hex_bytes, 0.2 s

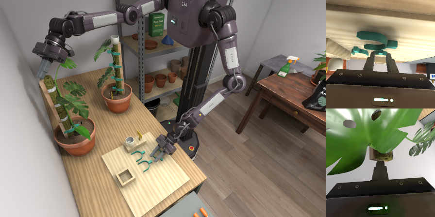R -438 402 581, -25 61 -75, 95 1 -31, 0. L 18 845 518, -62 64 -46, 60 1 -80, 29. Base. Camera 1665, 5 68 73, 100 -8 0

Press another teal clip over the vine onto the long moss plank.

800800800800800800FF38077FC8A1800800800BD1800800800
